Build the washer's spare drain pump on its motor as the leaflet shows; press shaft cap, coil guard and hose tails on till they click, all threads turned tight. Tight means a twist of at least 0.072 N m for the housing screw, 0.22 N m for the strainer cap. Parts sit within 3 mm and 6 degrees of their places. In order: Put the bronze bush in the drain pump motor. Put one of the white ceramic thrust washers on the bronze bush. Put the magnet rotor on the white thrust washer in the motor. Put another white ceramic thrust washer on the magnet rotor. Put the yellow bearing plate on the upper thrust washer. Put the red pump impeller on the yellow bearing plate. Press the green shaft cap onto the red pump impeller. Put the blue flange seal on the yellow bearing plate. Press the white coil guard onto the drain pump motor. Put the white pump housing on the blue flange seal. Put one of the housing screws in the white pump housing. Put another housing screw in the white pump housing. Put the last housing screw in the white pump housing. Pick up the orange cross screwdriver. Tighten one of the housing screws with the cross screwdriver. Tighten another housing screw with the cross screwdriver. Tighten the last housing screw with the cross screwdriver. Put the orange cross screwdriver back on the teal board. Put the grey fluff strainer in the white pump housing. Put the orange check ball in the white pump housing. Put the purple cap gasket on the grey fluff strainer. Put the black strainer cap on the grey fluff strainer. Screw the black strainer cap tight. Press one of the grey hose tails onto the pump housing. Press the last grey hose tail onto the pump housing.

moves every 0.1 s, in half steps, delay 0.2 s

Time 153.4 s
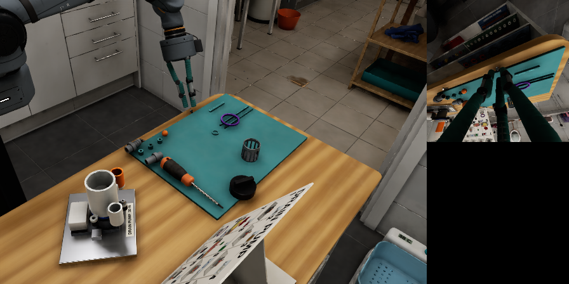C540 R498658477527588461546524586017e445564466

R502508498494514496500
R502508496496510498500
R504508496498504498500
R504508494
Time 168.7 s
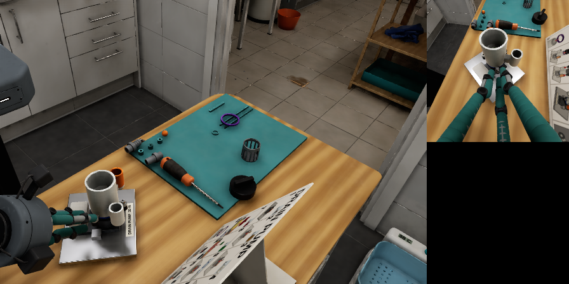C540 R451642352534570563588453504017e409537322

R500444502
R500462500
R502482500
R502494500
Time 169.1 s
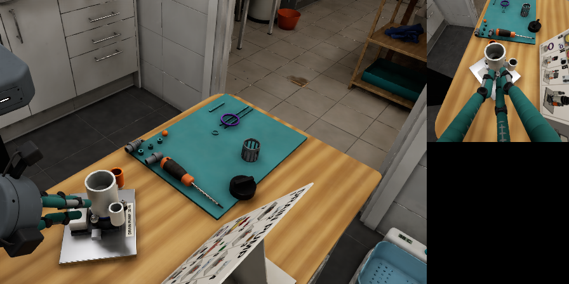C540 R451630351534570563588454504017e403528326

hold
hold
B500499500
B500492500
B501480500
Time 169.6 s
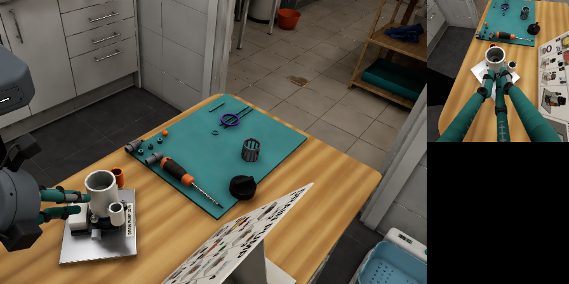C540 R451628351534570563589454504017e403527327

B501466500
B500454500
B501446500
B502442500
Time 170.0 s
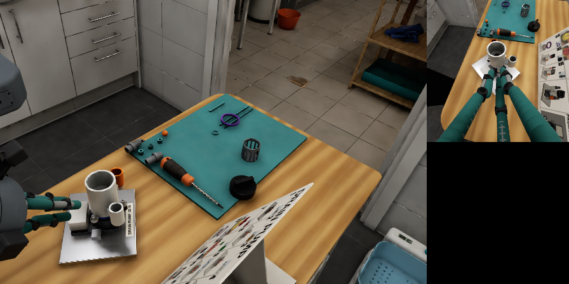C540 R446628345533570563589454504017e397527321

B501442500
B500445500
B501453500
B501464500
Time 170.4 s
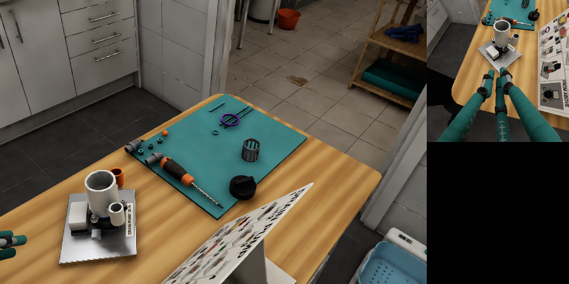C540 R429628326534570563589454504017e381527302

B500477500
hold
hold
hold
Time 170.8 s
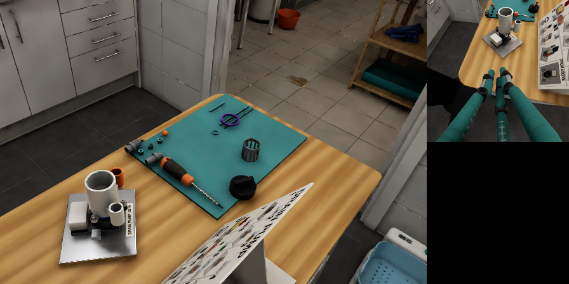C540 R418628313534570563588453504017e370527289

hold
hold
hold
hold
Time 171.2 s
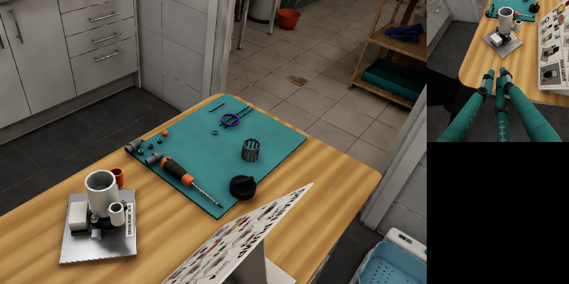C540 R419628314533570563589454504017e370527289

hold
R504504516494496498503
R510506538486492498503
R520510566476486498503
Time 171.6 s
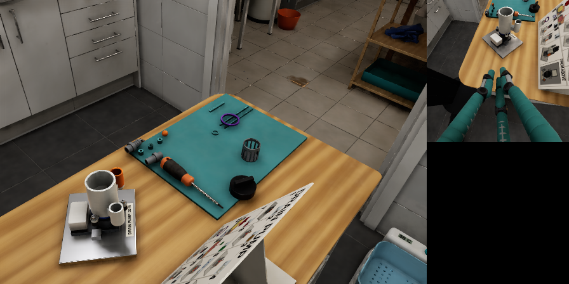C540 R418628313534570563589454504017e370527289

R527516588468480500500
R531518602460474502500
R531518606456472504500
R529518608454470506500
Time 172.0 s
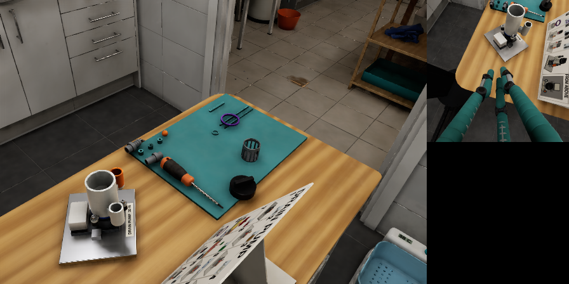C540 R422630327528579554586455521020e375521302

R531518606456468508500
R533518604458468510500
R533518602462470510500
R531518606464470512500
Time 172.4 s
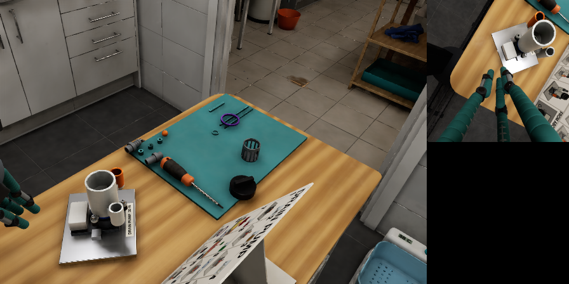C540 R429634350514594529579471554020e387515329

R531518606466468512500
R533520608472466504500
R535520608480466492500
R535518608484468484500
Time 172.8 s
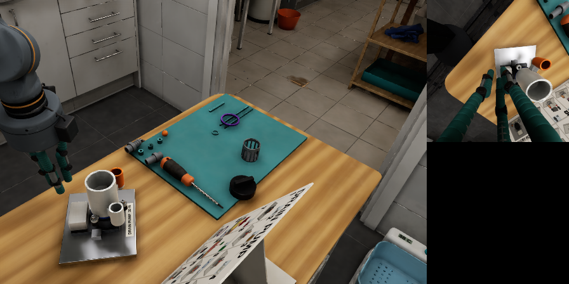C540 R436638373502600505564495576020e402517359

R537518610486468480500
R539520610484466478500
R541520608482466478500
R541522608480466478500
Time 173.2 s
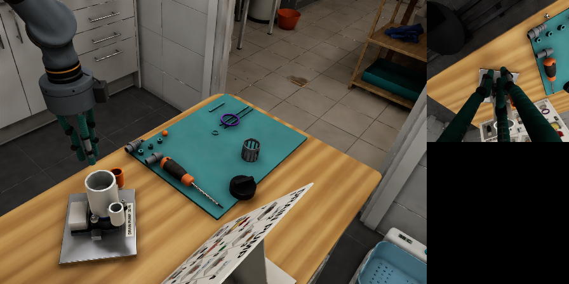C540 R445642398511599494543501590020e407522383

R541524606478468480500
R543526600478470482500
R543528590480472484500
R540530568484476486500
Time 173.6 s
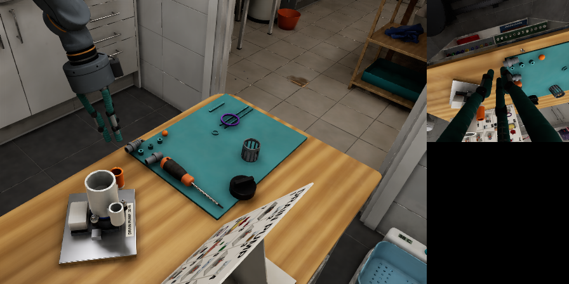C540 R453647422528595484519510598020e407532407

R534532542488482490500
R528532516492488494500
R520526498
R512516492
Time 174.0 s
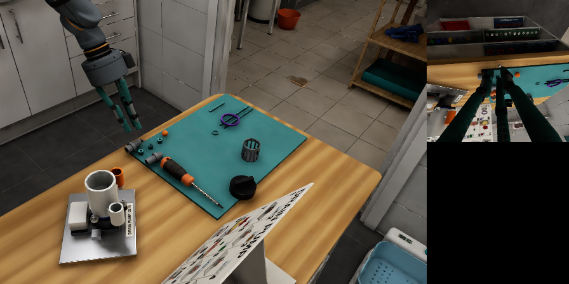C540 R461654439539589479503522598020e407545423

R506508492
hold
hold
hold
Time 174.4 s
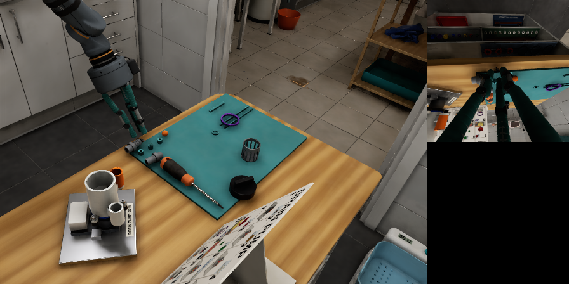C540 R464658439541589478501523597020e409549424

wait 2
R500502500
R502506498
R502508496
R502508494
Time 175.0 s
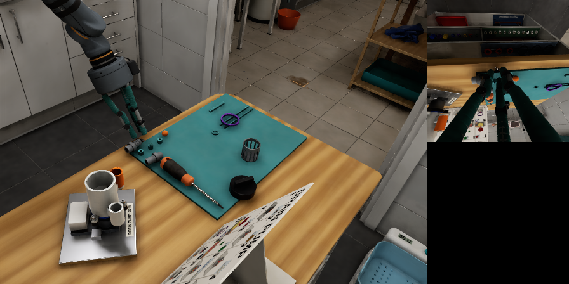C540 R464658439541589478501523597020e409549424

R500508494
R502510494
R506508496
R506506498
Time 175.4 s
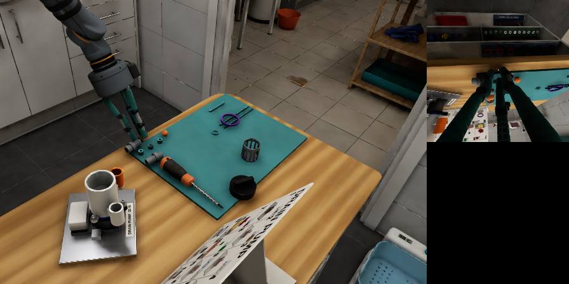C540 R464660438541589478501523597020e410550423

R504506498
R502506500
R500506500
R500506500
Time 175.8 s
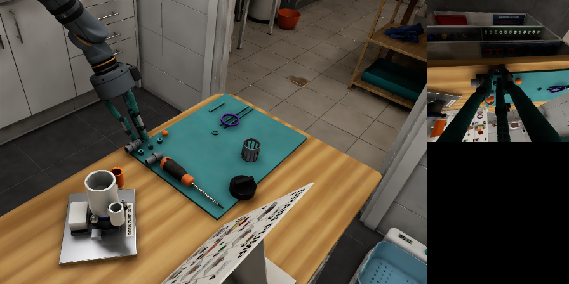C540 R465661437541589478501523597020e411552423

R500500500
hold
hold
hold
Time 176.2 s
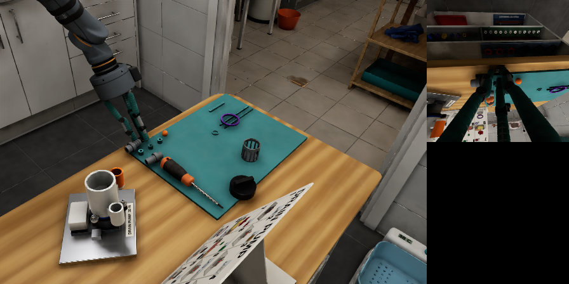C540 R465662437541589478501523597020e411552423

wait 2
R502500504
R502500508
R500500508
R500500508
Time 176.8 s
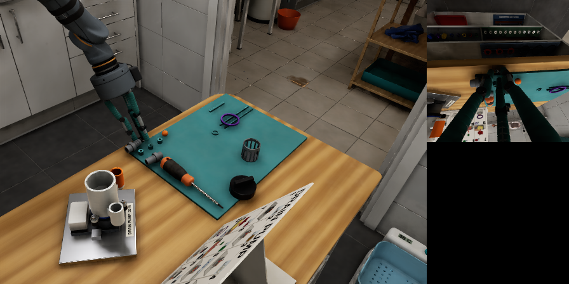C540 R466662438541589478501523597020e411552423

R502500508
R502500506
R500500504
R500498504
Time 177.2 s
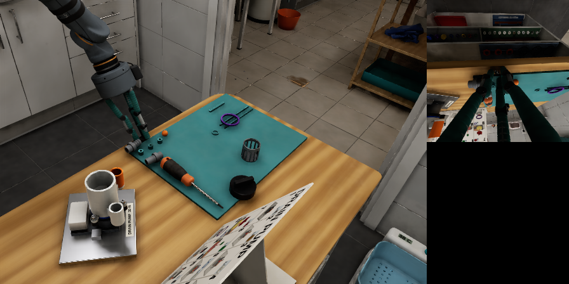C540 R466662439541589478501523597020e411553425

hold
hold
hold
hold
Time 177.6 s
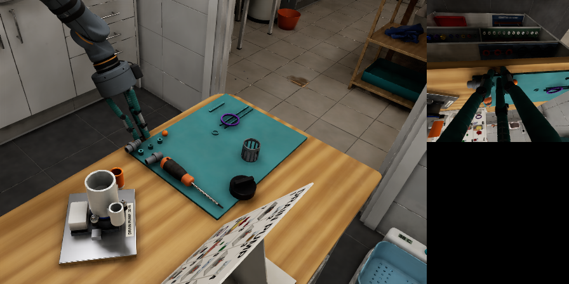C540 R466661440541589478501523597020e410553425

hold
hold
hold
hold
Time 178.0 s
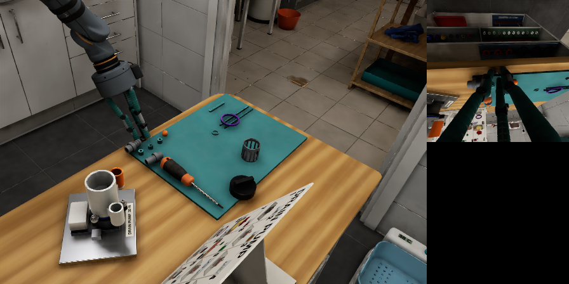C540 R466661440541589478501523597020e410553425

R502500496
R506500492
R508500494
R506500496
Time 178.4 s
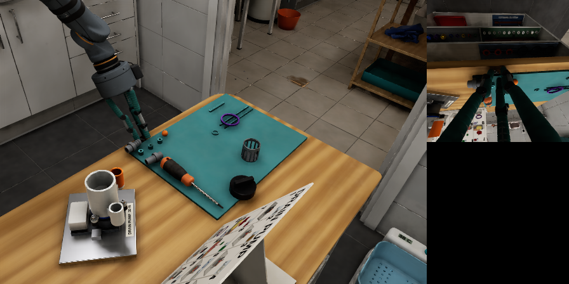C540 R466661439541589478501523597020e411553425

hold
R502500500
R502500502
R500502506
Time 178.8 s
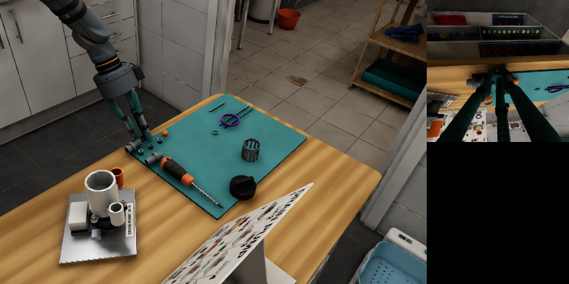C540 R467661438541589478501523597020e411553424

R500500508
R502500506
R502500504
R502500504
